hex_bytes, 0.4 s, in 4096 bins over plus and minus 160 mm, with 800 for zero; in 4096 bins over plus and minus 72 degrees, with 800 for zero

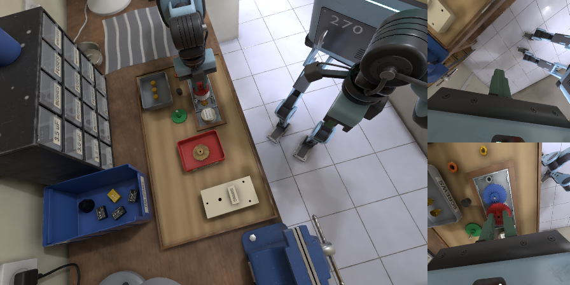R -98 575 410, -1 100 -1, 97 1 25, 18. L 218 447 206, 0 100 -1, 59 0 81, 0. Base. Camera 1532, -9 93 35, 100 9 0

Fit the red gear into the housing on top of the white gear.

7FD7FD875800800800E27800800800800800800FF9800800800
